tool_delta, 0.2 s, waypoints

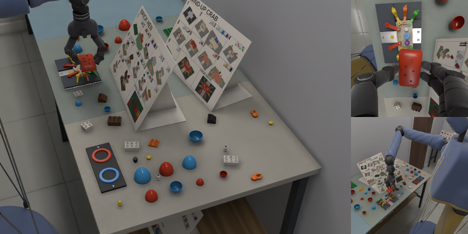R -334 1083 1579, 0 100 -2, 96 1 27, 51, tips 0 -36 176, 15 37 178, -15 38 178. Base. Camera 1999, 1 66 75, 100 -1 0

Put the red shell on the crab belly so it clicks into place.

R548487519500501492485t500513497i500491498m500490498 B500500500
